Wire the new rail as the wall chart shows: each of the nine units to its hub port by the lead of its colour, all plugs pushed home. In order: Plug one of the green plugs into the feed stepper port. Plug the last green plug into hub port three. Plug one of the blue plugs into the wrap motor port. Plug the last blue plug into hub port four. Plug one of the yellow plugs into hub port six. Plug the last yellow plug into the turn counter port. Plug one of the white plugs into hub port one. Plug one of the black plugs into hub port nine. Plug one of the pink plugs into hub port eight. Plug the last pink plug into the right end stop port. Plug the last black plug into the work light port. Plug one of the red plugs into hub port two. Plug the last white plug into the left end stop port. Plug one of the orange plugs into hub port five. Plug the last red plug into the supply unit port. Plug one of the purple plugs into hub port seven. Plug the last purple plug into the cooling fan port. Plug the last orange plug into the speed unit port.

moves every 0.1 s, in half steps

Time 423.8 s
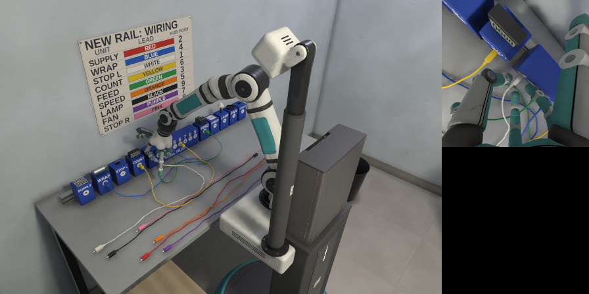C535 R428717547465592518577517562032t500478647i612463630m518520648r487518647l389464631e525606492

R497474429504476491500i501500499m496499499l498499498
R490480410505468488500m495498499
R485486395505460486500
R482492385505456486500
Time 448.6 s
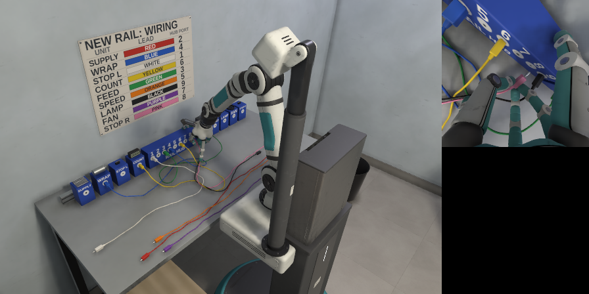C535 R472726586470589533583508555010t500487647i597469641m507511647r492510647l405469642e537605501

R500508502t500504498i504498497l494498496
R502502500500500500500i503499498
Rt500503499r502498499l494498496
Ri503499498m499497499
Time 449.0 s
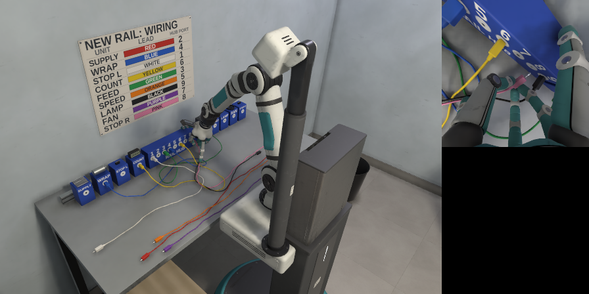C535 R472727586470590532583508555010t500486647i602467638m506511647r492510647l403468641e536605502

R502500500l493498496
R497504505502492500500i502499498l493498496
R492508510503484497500
R492506510501488498500t500504498i502500499l494499496
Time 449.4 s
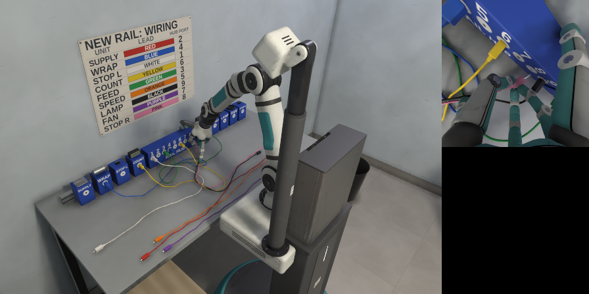C535 R471727587469590531580507560011t500486648i603466637m505511647r491510647l400465639e535606504

R494502510502494500500
R496496509501496498500
R498490507499496496500
R499488506497496495500i500499499l496501497
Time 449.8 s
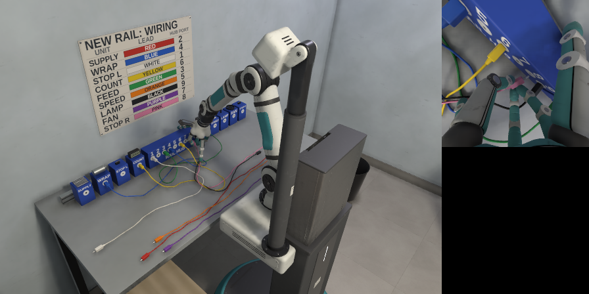C535 R469727588470591528578506562010t500485648i605466636m504510646r491509647l398466638e534607505

R501486506495496495500
R501486506494496493500
R501486506495498495500i501500500
R501490504497498497500m500497499
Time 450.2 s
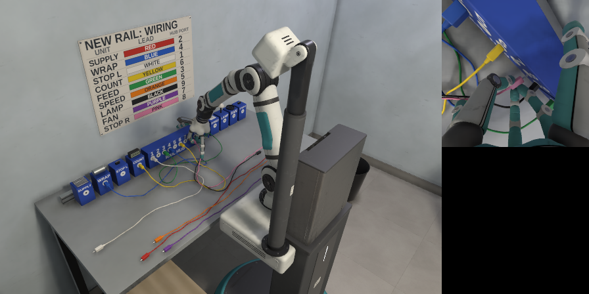C535 R470725589474594523577506564010t500486648i606465635m505511647r492510647l395466635e534607506

hold
Ri501500499
hold
Rt500505498i502499498
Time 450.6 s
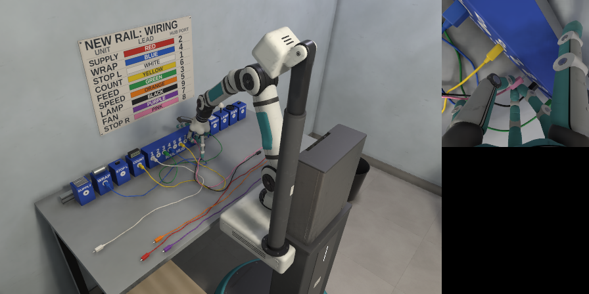C535 R470724589475594523576505564010t500486648i605466636m506511647r492510647l395466635e534608506

R505496497r503498498l501500501
R508498492502502501500
R510504489505508505500m499496498
R509510487506512509500l501500501
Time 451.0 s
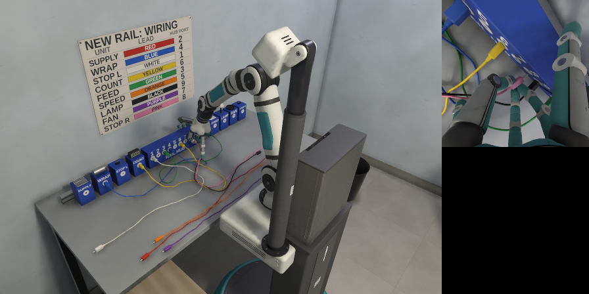C535 R471725588474593525578505562010t500486648i605466636m506511647r492510647l395466636e535607504

R509512487509514510500
R510512489509514510500
R506506492506508507500
hold
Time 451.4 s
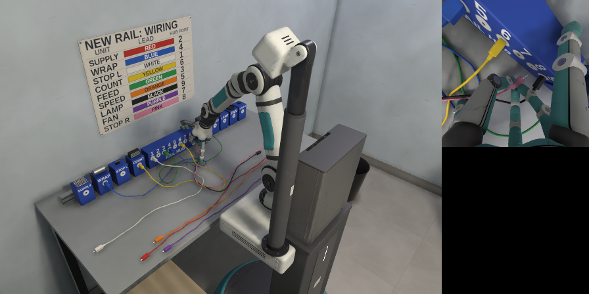C535 R472727586470590533583507555010t500486648i605465636m506511647r492510647l396466636e536605502

hold
hold
hold
R494498508500494498500
R487500515499488494500
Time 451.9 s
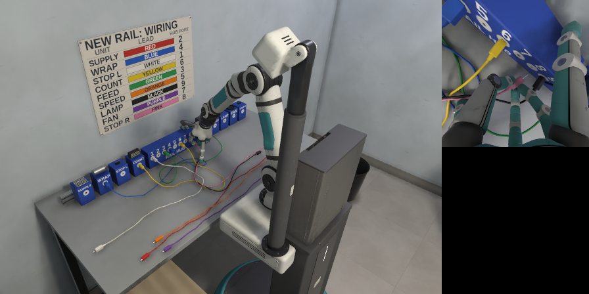C535 R471727587470590532582507557010t500486648i605465636m506511647r492510647l396466636e536606503

R488498517
R491496513
R496492509500498500500
R499490506500496500500
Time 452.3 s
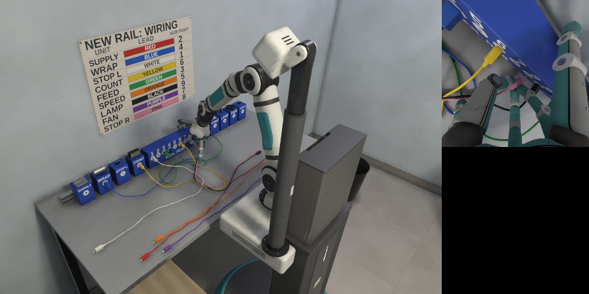C535 R469727589471591530580505560010t500486648i605465636m505510646r492510647l395466636e534607505

R501488504
R501488504502498501500l499500499
R499488504502496501500
R501488504
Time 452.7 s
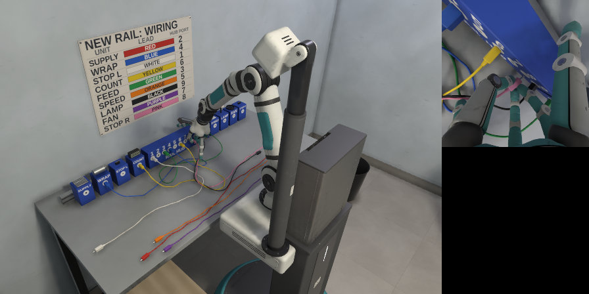C535 R469725590470591530578505562010t500486648i605465636m505510647r492510647l395466636e535607504

hold
hold
hold
hold
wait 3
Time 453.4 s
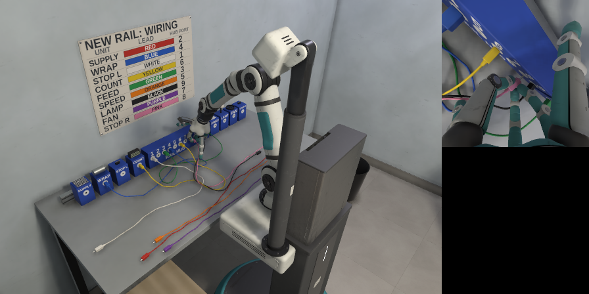C535 R469724590470591530578505563010t500486648i605465636m506510647r492510647l394466635e535606504

hold
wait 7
R505496495
R510494491t500506497r503497498l501500501
R516488488i502500498l502501502
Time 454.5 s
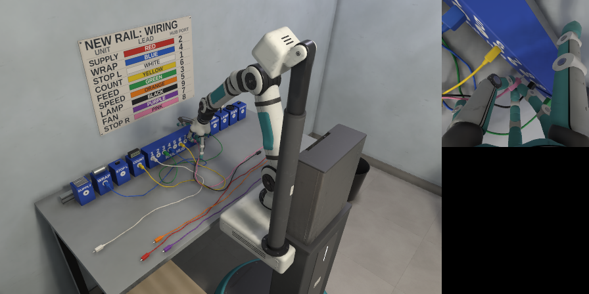C535 R470723589470591530578505563010t500486648i605465636m506510647r492510647l394466635e536606503

R517480486i502500499l503501502
R520468481
R524460480498500500500
R533466482496506501500i501500499l502500501
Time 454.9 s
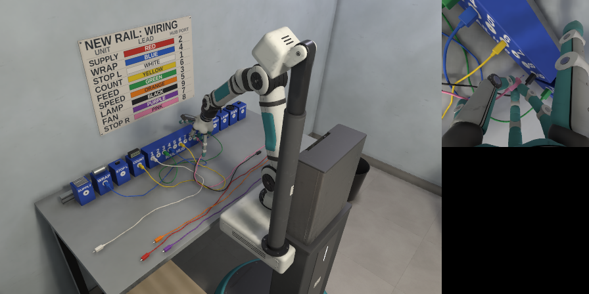C535 R474717585470591530578506563010t500486648i606466635m506510647r492510647l397467637e540603497

R542478486494514499500
R551488492489522498500i498500501
R559492496487528499500i497501502
R562494501487532499500
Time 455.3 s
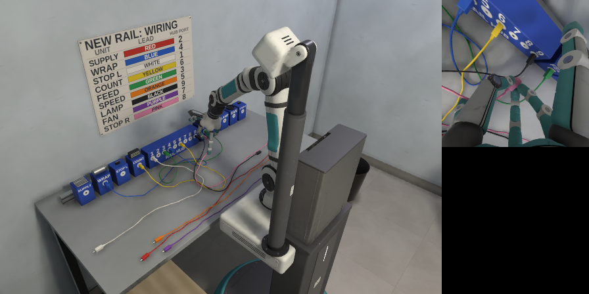C535 R484714583474593528587509549010t500486648i605466636m506510647r492510647l399467638e545601492

R561496504487534499500i496501503
R559498504487536499500
R557500507487536497500
R555502507489536497500m498496498
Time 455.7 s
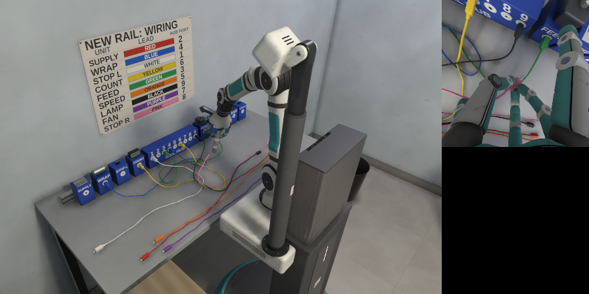C535 R498714584482595524597512523010t500486648i601467639m506510647r492510647l399467638e547601491

R555504507489536497500l501501501
R556506509491536496500t500506497r503496498l502501501
R554508510491536496500i499500500l502501502
R554510510493536496500
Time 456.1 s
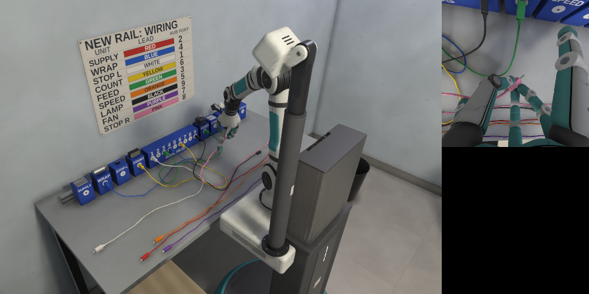C535 R508715586490597521599511498010t500486648i601467639m506510647r492510647l400467639e548601493

R554514510493536496500i498501501l502501501
R552516510493536498500
R552520510495536495500
R552528510497536495500
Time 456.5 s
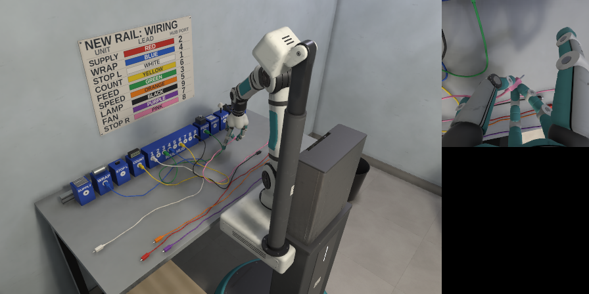C535 R521719589498599517594507467010t500486648i599468640m506510647r492510647l402468640e548602497

R550536510497534495500
R543548508497530495500
R533556508499524496500
R519552504500514498500
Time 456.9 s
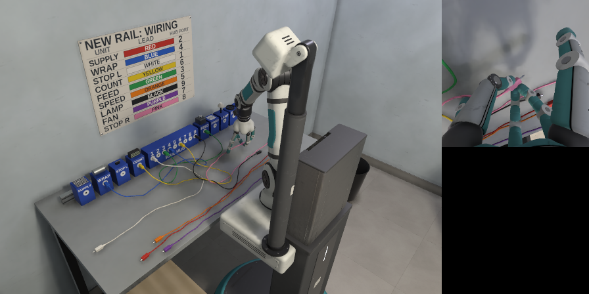C535 R531730591505599514584503446010t500486648i599468640m506510647r492510647l402468640e548604505

R508540500i499500501m498495497l501500501
R504520499t500503497i503499498m500498498r501499498l497499499
Rt500496498i510497493m504504499r497505499l491497494
Rt500492499i512496491m507508500r494508500
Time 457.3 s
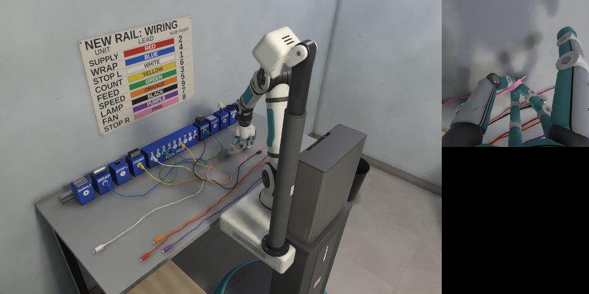C535 R532735591506599514583503444012t500485647i602467638m507511646r492510646l398467638e547606508

Rt500491500i511496491m507508501r495508501l493497494
Rl492497493
Rt500498500
hold
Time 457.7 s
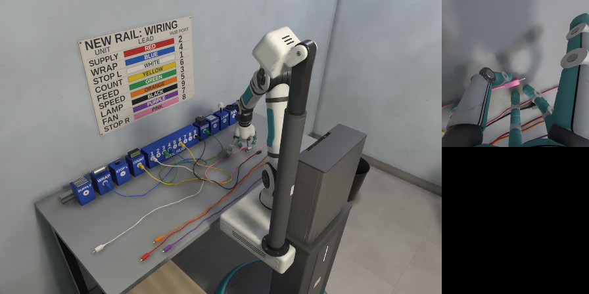C535 R532736591506599514583503444030t500476647i612463630m513519647r487518647l389464630e547606508

R499498496
R495490487
R492480477
R496470483
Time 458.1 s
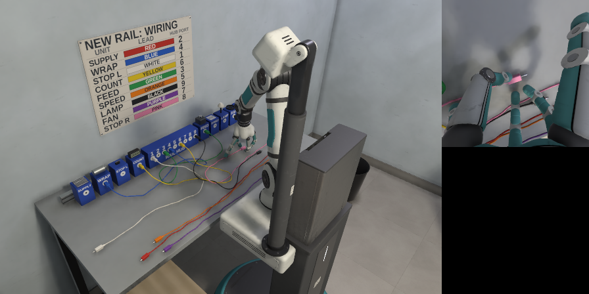C535 R531734588506599514583503444030t500477646i612463629m514519647r487518647l387463629e547605505

R499466494
R500470498
R500478500
R502486500
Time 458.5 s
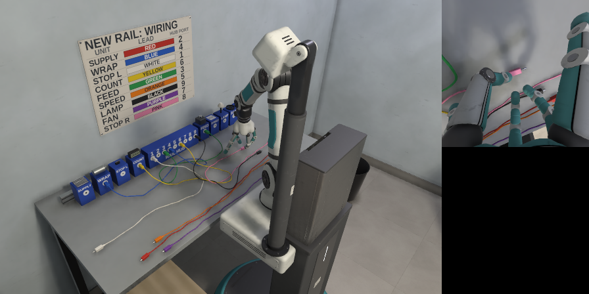C535 R530727588506599514583503444030t500477646i612463629m514519647r487518647l387463629e548603501

hold
hold
hold
R499506504495512503500m499499499r501499499
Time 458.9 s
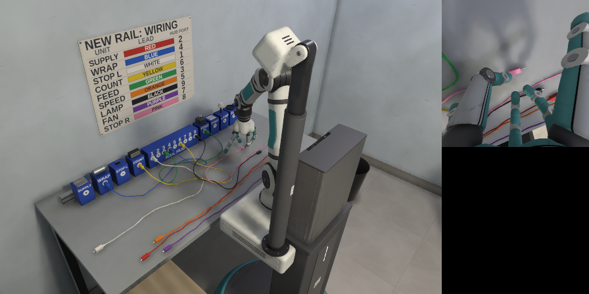C535 R530727588506599514582503443030t500477646i612463629m513519647r487518647l387463629e548603501

R498512511491524506500t500504498i499501501m498496498r503496498l502501501
R501516512489528507500t500501500i501500500m499499500r501499500l499500500
R501514512489528507500t500501500m500499500r501499500l499500500
R498514511489528507500t500503499i497501502m498497499r502497499l501500502
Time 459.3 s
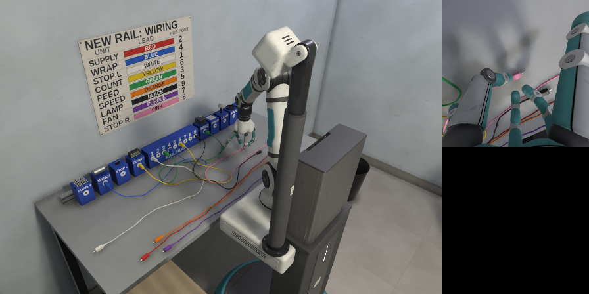C535 R530731590503600504568501427026t500478646i613463629m512517646r488516646l386463628e547606508

R498514511489526507500t500500501i499500500m500500501r499501500l501500500
R501518506493514504500t500501500m499499500r500499500l501500500
R502520500t500499501m501501501r498502501
R501518498i504499496l498499499
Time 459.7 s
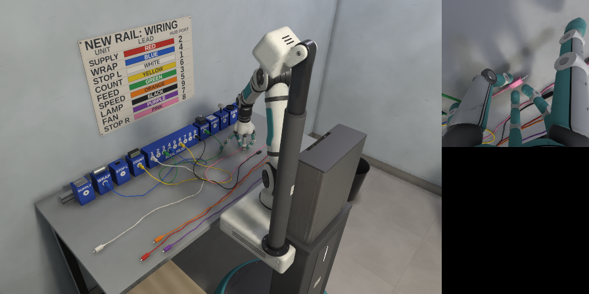C535 R530735591501600500561499421025t500479646i608465633m512516646r488516646l388464629e547608514

R501514498l499500500
R500506500500494500500
R499500502500488500500
R495500505500480502500
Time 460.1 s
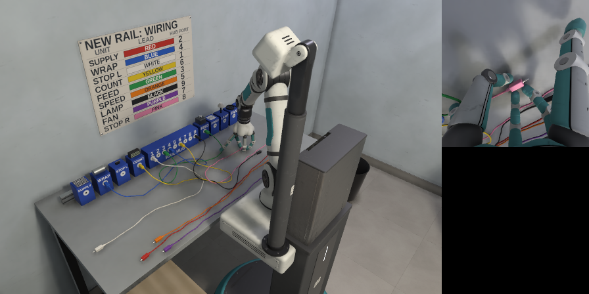C535 R529736592501600499566499425026t500480646i608465633m512516647r487517647l387463629e546609515

R494498508500472502500i504499496
R494498510502470500500m500501500
R494500508502470500500
R493500506500472500500
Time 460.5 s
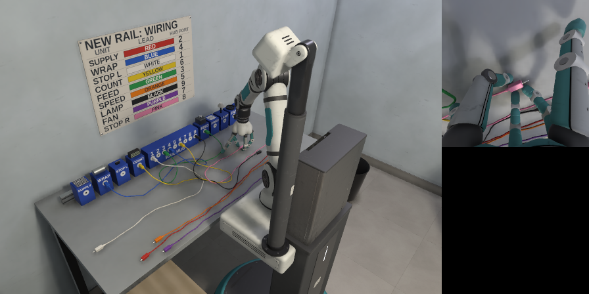C535 R528736594500600500582500442026t500479646i608465634m512517647r487517647l387464629e546610516

R495498505500476500500i504498496
R499496502
R500492500t500498500m501501500r499501500
R499482494506508499500
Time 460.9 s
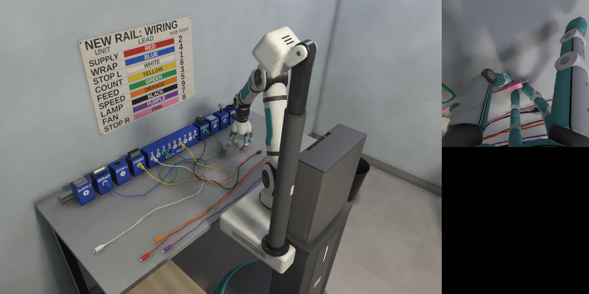C535 R527735594501600501585500448028t500478646i609464633m512518647r487517647l387464629e545610517

R495474489511516495500t500498500i504499496
R494470485513520493500r500501500
R494472485511520493500m501500500
R494472485511518495500
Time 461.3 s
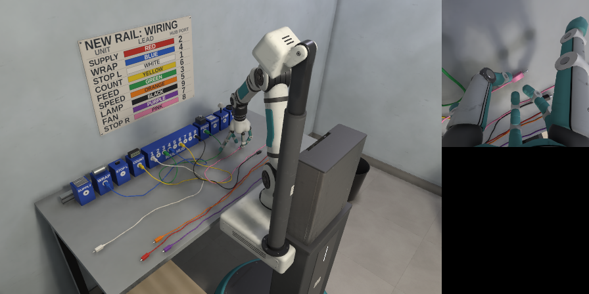C535 R526729592506599509577501436030t500477646i609464633m513518647r487518647l387464629e545606509

R495472489511516495500
R498482492507510496500
hold
hold
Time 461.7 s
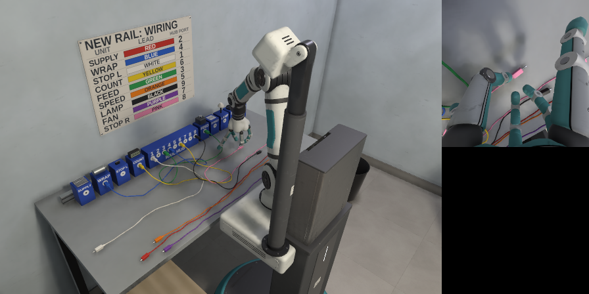C535 R525726591509599513573503432030t500477646i609464633m514518647r487518647l387464629e546605504

R502506500500508500500t500501500m499499500r501498500
R502514501500516500500r501499500
R503522503498518500500t500504498i503499498m497497498r502497498l501500501
R505528503498518500500t500501500i504499496m499499500r501499500l500500499
